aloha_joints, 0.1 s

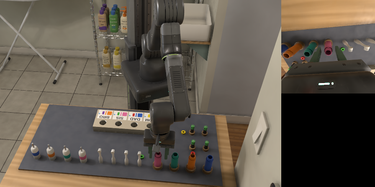R joints 13 49 73 0 58 12, 602 -191 79, 0 0 -100, -42 -91 0, 48. Torso joints 504. Base. Camera 1273 -495 1026, -72 25 -65, 33 94 0
[0.224, 0.849, 1.277, -0.004, 1.017, 0.214, 0.43, 0.504, 0.000, 0.000, 0.000]

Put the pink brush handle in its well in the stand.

[0.224, 0.862, 1.283, -0.004, 0.995, 0.214, 0.43, 0.504, 0.000, 0.000, 0.000]
